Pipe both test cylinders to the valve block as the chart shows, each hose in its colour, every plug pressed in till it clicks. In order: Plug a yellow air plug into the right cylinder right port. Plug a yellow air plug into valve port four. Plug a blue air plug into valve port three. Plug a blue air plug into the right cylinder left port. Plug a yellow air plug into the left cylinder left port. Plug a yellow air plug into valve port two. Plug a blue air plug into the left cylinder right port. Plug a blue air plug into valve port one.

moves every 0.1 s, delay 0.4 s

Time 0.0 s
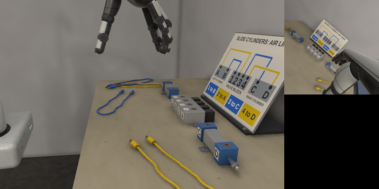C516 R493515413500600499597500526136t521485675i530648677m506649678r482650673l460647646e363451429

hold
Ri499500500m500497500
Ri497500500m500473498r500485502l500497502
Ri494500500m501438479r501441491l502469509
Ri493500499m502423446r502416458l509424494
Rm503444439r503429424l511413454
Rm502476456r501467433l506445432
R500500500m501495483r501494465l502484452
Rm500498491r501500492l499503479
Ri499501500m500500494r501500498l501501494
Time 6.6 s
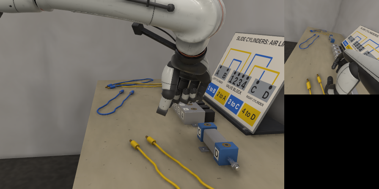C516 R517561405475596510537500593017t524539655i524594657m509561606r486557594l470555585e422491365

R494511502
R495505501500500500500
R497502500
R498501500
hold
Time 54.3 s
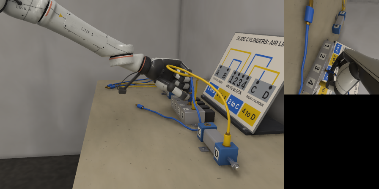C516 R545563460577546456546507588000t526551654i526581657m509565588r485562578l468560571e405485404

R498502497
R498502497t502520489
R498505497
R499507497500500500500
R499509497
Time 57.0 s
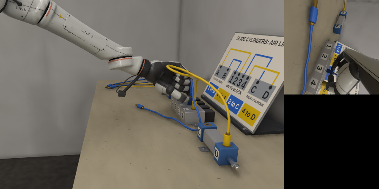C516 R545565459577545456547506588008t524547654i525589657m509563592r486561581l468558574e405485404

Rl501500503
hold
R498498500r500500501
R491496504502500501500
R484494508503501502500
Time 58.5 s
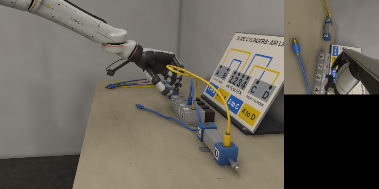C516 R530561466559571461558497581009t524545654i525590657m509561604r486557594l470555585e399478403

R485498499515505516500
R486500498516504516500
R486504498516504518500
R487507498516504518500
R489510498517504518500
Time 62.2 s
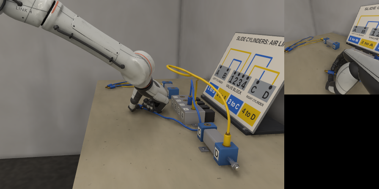C516 R498583481467584542578499562003t525549655i526585657m508561605r486557594l470555585e412485392

Rt502517492i504483491r500500496l501501496
Rt501511495i502488494m500500495r500500496l501501496
Rt500509497i500491496m500500496r500500496
Rt501510496i499490495m501500496r500501496l500501497
R499500499m501500496r500501496l500501497
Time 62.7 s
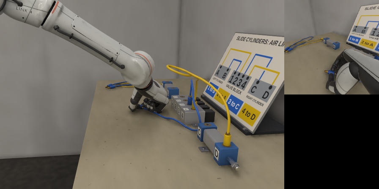C516 R498583481467584542578499562000t525551653i526581656m509562602r486557591l470556582e412485392

Rt502513495i503487494m500500496r500501496l500501497
Rt502515493i503485492m500500496r499501496l500501497
Rt502517492i503483491m500501496r499501496l500501497
Rt503520490i503481489r499501497
Rt503522489i504480488m500502498r500502498l500501498
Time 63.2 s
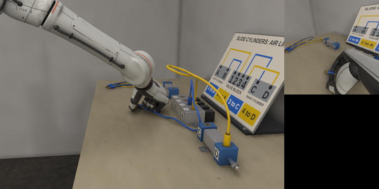C516 R498583482467584543578499562000t524551654i526580656m510562594r486558584l470558576e412485392

R499499499
R500491498i504480488r500502499
R500481497499500498500
R502470494495500494500t502519491i504481490
R503466491490500491500t502517492i503483491m500500499
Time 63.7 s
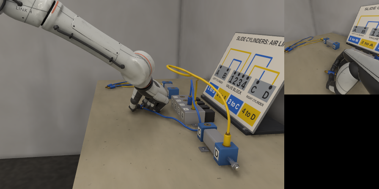C516 R498583481467584543578499562000t525551654i526580656m509563590r486559580l469559573e412485392

R505468487485500488500t502519490i503481489
R507473483482499486500t503521489i503479487
R508478480481500485500t503522488
R510482477481500484500
R510486476481500484500
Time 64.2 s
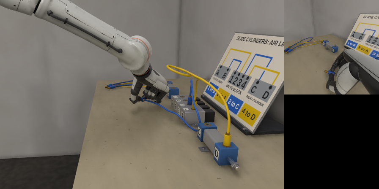C516 R500573479474589536578498562000t524551654i527580657m509564589r486561579l469560572e407479391

R511489476481500484500
R511492476482499485500
R512493475482499485500
R512495475483498485500
R513496476484498486500t503521489m500500501
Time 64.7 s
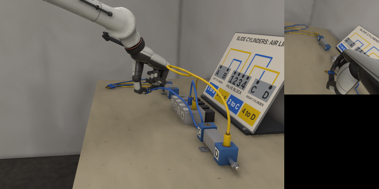C516 R506562466500600504578497562000t523551654i526580657m509564588r486561579l469560572e397470391

R513497475484498486500
R514498475485497486500
R515498476486497487500
R515499476486497488500
R516500477486496488500t502521489i505478486
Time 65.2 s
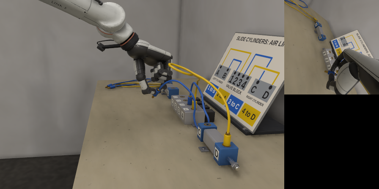C516 R516559450529592472575496565000t523551654i526580657m509564589r486561579l469560572e391467391

R517501477487496488500
R518501477488495488500
R519501477488494489500
R519502477489494489500
R520503477490495490500
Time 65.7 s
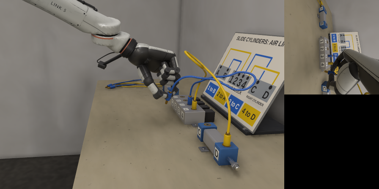C516 R525558437551573454570497571000t523551654i526580657m509564589r486561579l469560572e392467390

R521503479491495491500t501521489
R521503480492495492500
R520504481494496494500
R520504482496497496500
R516503485497498497500
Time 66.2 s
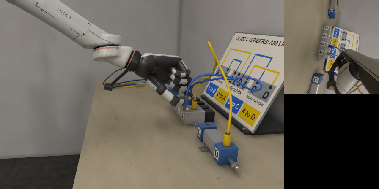C516 R537558424567551447562499578000t523551654i526580657m509564589r486561579l469560572e397470389

R512501488
R507499493t501519491i504479487m500500499
R504499496t500514493i504483490m500501498r499501499l500500499
R501498498t499510496i502487493r499502498l500501499
Rt501509496i498491495r500501499
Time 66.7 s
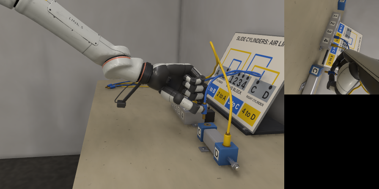C516 R547560416574541447558502582000t522551654i526580657m509564589r486561579l469560572e402473387

Ri494494496m500500501l501500500
Ri500490494l501499501
hold
hold
R499499499
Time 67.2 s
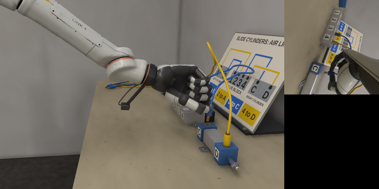C516 R550560414574541447558502582000t518551655i528579657m509565587r485562578l468560571e404474386

hold
hold
hold
hold
hold
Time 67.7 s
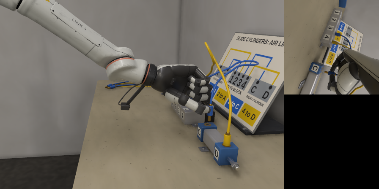C516 R550560414574541447558502582000t519551654i526580657m509565588r486562579l468560572e403474386

R500501499503501499500
R500503499506501498500
R500505499508500497500
R500505500507500497500
R500506500504500499500t503510496i503488493r500500501
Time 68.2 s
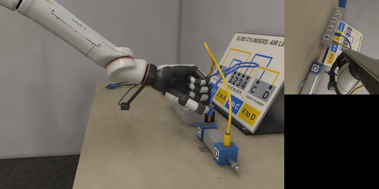C516 R550560414574541447558501582000t519551654i526580657m509565588r486562579l468560572e403474386

R500505500t503512495i503485491
R498502499t503509496i502489493r499500500
R496501500t503510496i502488493
R495500500t503512495i503485491
R495501500t503510496i503488493
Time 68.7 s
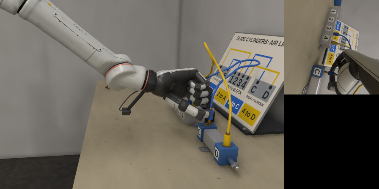C516 R550563414575544451558491581000t519551654i526580657m509565588r486562579l468560572e405475386

R495501500t503512495i503485491
R497499499i503486491
R499499498
R501500498t503514493i503483489
R502500499t503516492i503481488
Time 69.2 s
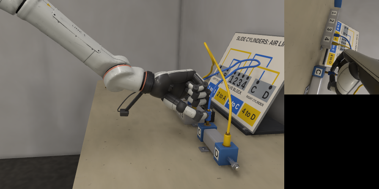C516 R549564415575544451558490581000t520551654i527580657m509565588r485561579l468559572e404475386

R501500499t503516493
R500500499t502511495i502486491m500500499r500501499l500501499
R498503498i497489493
R498501498t503513494i498486491m500499500l501500500
Rt504509497i502488493
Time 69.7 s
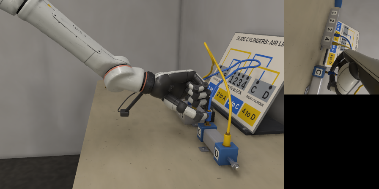C516 R550564415575544451558490581000t520552654i531580657m509565588r485561579l468559572e405475386

Ri502489493m500500501
Rr500499500
Rt504509497
R499500499
R499501499
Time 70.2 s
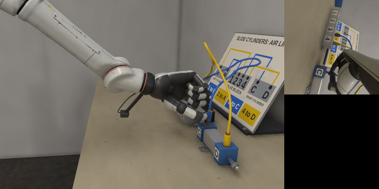C516 R549565414575544451558491581000t518551654i526580657m509564588r485562579l468560571e405475386

R499503499
R499506499t504511496i503487492
R498508499t504513494i503484490
R498510499t504516494i504482489
R498510499t504518492i504480487
R498513498t506519491i505478485
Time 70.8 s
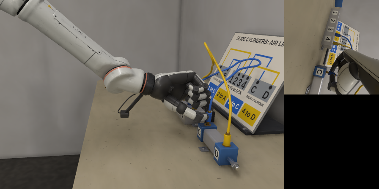C516 R549565414575544451558491581000t519551654i526580657m509564589r486561579l468560572e405475386

R498513498t506520491
R498512497499500501500
Rt507520491
hold
hold
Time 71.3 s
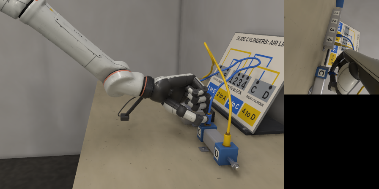C516 R549567414576543451558490581000t517552654i527580657m509564589r486561579l468560572e406477387

R499501498500500500500
R499496498t506515494i504482489
R499494498t502505498i501494497
Rt500499500i500501500
hold
Rt499498500i500502500
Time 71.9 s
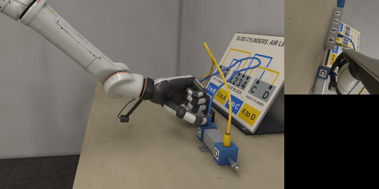C516 R549568415575543451558490581000t517551654i526580657m509564589r486561579l468560572e406477387

Rt499497500i500503500
Rt500493500i499507499m500499503r500499502l500499502
Rt504494500i499508499m500499508l501496504
Rt505497500i499505499m500499508r500497509l501498505
Rt506500501i500501500m500500509r500498506l501498509
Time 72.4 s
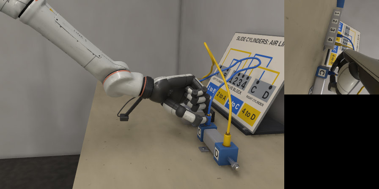C516 R549567414576543451558490581003t517549654i526583657m509564589r486561579l468560572e406476387

Rm499499508r500496506l501499507
Ri500499500m499499507r500498505l501499505
Rl501500503
Rm500500502r500500503
Rr500501502l501500502
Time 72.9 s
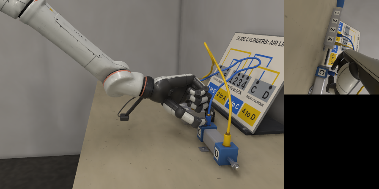C516 R549567414576543451558490581011t523544654i525590656m509563599r486558587l469556580e406476387

R498499500m500500501r500501502
R491496504501502499500m500500501r500501502
R484494509504504498500
R481491510509507496500
R481491507512512495500
R483491504515516494500
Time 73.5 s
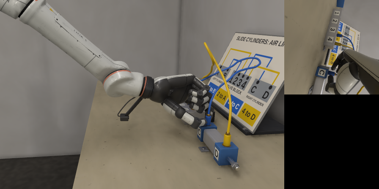C516 R549567414576543451558490581010t524544655i525589657m509562604r486557592l470556585e406476387

R484490503517518492500
R484490502517519492500
R483491501517520492500
R483491500516520492500
R483490499516520492500
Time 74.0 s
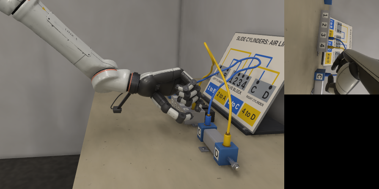C516 R539563419569548446571468563010t524544655i525589657m509561605r486557594l470556585e400474392

R482490498517521492500
R481491497517521492500
R481491496516520492500
R481491496516521492500
R481492496516521493500
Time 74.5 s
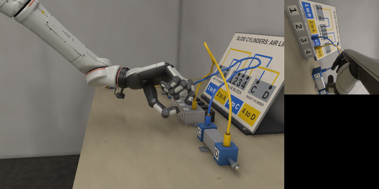C516 R530559419558556442579444525010t524544655i525589657m509561605r486557594l470556585e398475398

R480492495516521493500
R480492494516521492500
R480492495516521492500
R480493494516521493500
R480493494516521493500
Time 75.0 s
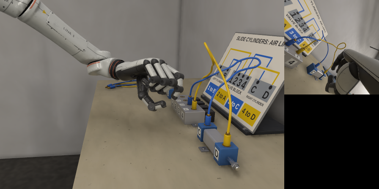C516 R519555418546568443569432475010t524544655i525589657m509561605r486557594l470556585e397477404

R480493494516521493500
R480493494516522494500
R480494493515522494500
R480495493515522494500
R480495494515522494500
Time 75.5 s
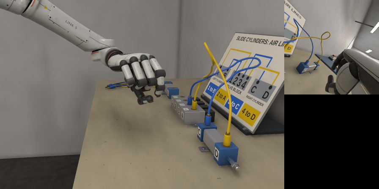C516 R508552415537579450541438433010t524544655i525589657m509561605r486557594l470556585e396478406

R481494494515523494500
R482495494515523495500
R482495494515523495500
R482495494514523496500
R482495494513523496500
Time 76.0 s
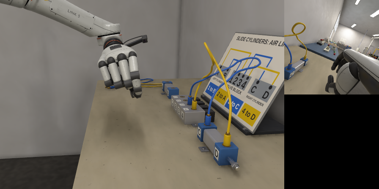C516 R497550414530587462501460408010t524544655i525589657m509561605r486557594l470556585e396477404

R483496495512523497500
R483496495511521498500
R483497496509518499500
R483497495507515500500
R482498495504510501500
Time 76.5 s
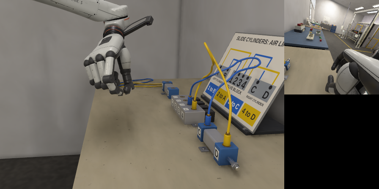C516 R487548412527593474458487410010t524544655i525589657m509561605r486557594l470556585e397475400

R483499495502506502500
R489499497501503501500
hold
hold
R500499498500500501500
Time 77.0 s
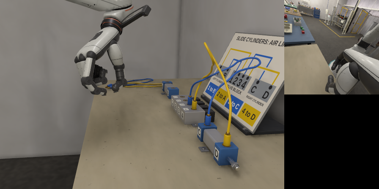C516 R477547411522595480433501426010t524544655i525589657m509561605r486557594l470556585e396472395

hold
hold
hold
B501503500
B504508500
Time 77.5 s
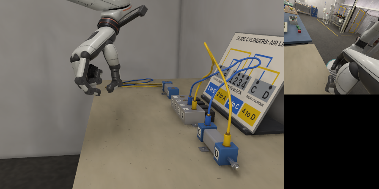C516 R474547410521596481431500428010t524544655i525589657m509561605r486557594l470556585e395471394

B507515500
B510521500
B513527500
B515532500
B517536500
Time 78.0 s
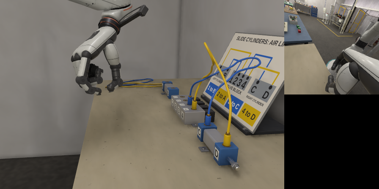C516 R475547412521596481431501428010t524544655i525589657m509561605r486557594l470556585e395471396

B520541500
B522546500
B524550500
B526555500
B527558500
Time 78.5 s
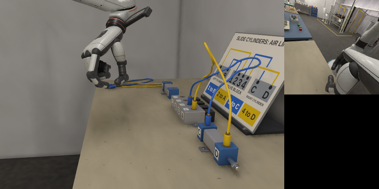C516 R478547431521596481431501428010t524544655i525589657m509561605r486557594l470556585e399471413

B529560499
B530562499
B530564500
B531565500
B531566500
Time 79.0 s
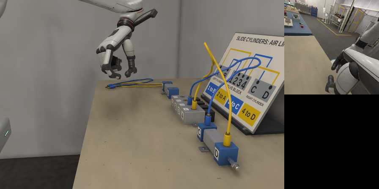C516 R484547463521596481431500428010t524544655i525589657m509561605r486557594l470556585e405471443

B531565500
B530564500
B530564500
B529562500
B528559500
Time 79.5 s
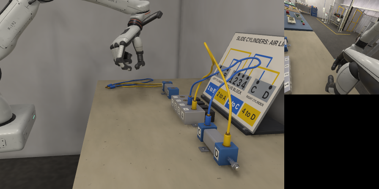C516 R492547501521596481431500428010t524544655i525589657m509561605r486557594l470556585e412471482

B527556500
B525553500
B524550500
B522545500
B519540500
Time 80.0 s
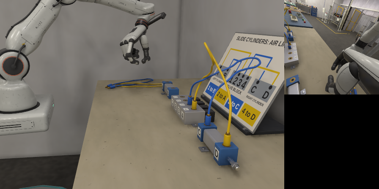C516 R499547538521596480430500428010t524544655i525589657m509561605r486557594l470556585e419471519

B517535500
B514530500
B512524500
B509518500
B506513500
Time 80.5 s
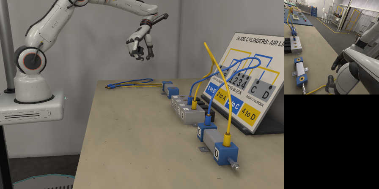C516 R505547567521596480430500428010t524544655i525589657m509561605r486557594l470556585e425471551

B503507499
hold
hold
hold
hold
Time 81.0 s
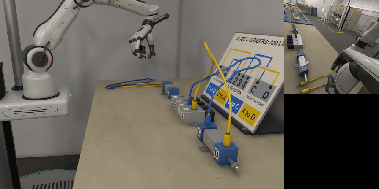C516 R507547577521596480430500428010t524544655i525589657m509561605r486557594l470556585e427471561

R505507502t501497500i500502500
R511516504501499499500t500494500i499505500
R518526506501497498500
R522531507502497498500
R523536506
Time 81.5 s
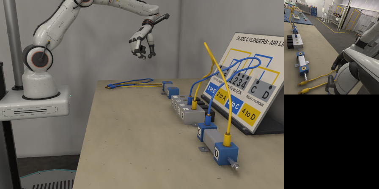C516 R507547577521596481430500428010t524544655i525589657m509561605r486557594l470556585e427471561

R522538503
R519534500500500500500
R515526496500500501500
R511518494500500500500
R507512494
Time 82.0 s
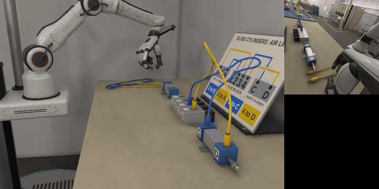C516 R518564580522596482432502427018t524539655i524594657m509562605r486557594l470556585e436480566

R504506496
R502503496
hold
R500499499
R500499499500500500500
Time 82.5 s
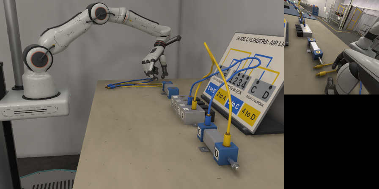C516 R525576579521596481431500427018t524539655i524594657m509562605r486557594l470556585e444490568

hold
hold
R508500496
R516501493500501500500
R519502491500502500500
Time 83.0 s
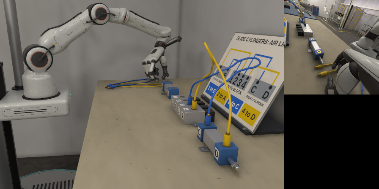C516 R525577578521596481432501427018t524539655i524594657m509562605r486557594l470556585e444491568

R517502491501502500500
R511504494
R504506497
R499508500
R499508500
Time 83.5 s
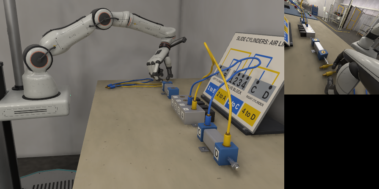C516 R532577576520596481430500428018t524539655i524594657m509562605r486557594l470556585e449496568

R499506499
R499504500499498499500
R498501507497490496500
R496500514495481493500
R494499517494477492500
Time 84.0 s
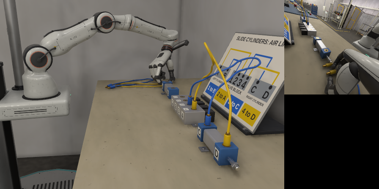C516 R534582575520596481430500429018t524539655i524594657m509562605r486557594l470556585e451501568

R493499516495475491500
R494499513496474491500
R493499511497473492500
R493499508498473493500
R493499506499472494500
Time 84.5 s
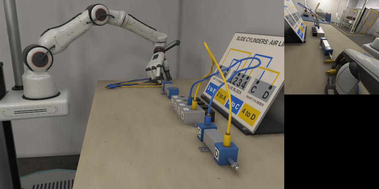C516 R534583581535592482453500412018t524539655i524595657m509562605r486557594l470556585e443492571

R493499503500472495500
R493499500501474496500
R495496497501484497500
R496492494t500506500i500497500
R489487492i501495500
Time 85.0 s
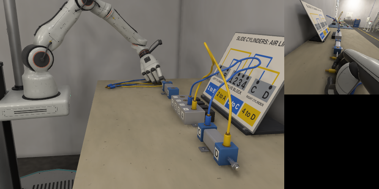C516 R532582587552585501503499400018t524539655i524595657m509562605r486557594l470556585e427474568

R482484491i501495500
R481488493t501503498i501497498l500500499
R486495495t501509496i501491496m500500496r500501497l500500497
R493499497t500500501i500499500m500500501r500500501l500499500
Rt500501499i500495499m500500499r500500499l500500499
